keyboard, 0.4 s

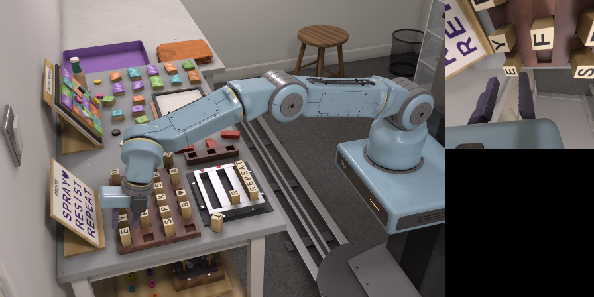R -223 739 757, -23 96 -14, 93 26 27, 32. Base. Camera 794, -2 58 81, 100 3 0

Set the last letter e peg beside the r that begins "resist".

> a2 f21
